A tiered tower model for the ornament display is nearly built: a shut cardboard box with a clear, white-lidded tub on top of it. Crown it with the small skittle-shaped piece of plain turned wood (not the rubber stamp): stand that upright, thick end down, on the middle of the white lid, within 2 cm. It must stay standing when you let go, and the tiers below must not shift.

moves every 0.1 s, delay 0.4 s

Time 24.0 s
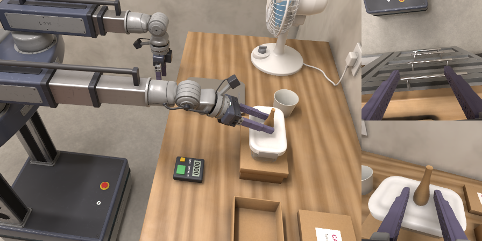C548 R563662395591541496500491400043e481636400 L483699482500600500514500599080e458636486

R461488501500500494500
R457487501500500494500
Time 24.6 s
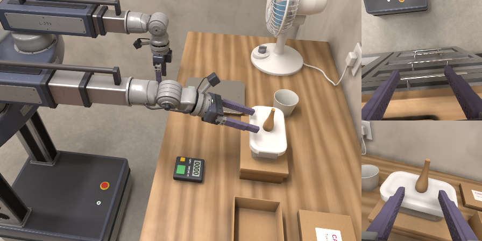C548 R548658395594534496499491400060e464636401 L483699482500600500514500599080e458636486

R491497500
hold
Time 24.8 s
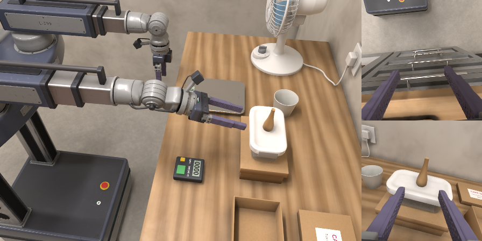C548 R542656396595531496499491400060e460636401 L483699482500600500514500599080e458636486

hold
hold
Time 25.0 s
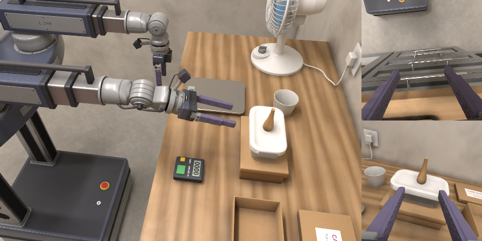C548 R535654396596528496499491400060e450636402 L483699482500600500514500599080e458636486

R500499500
hold
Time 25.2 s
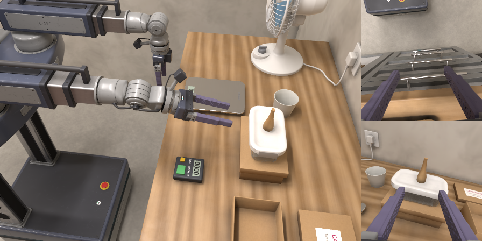C548 R534654396596527496499491400060e449636402 L483699482500600500514500599080e458636486

hold
hold
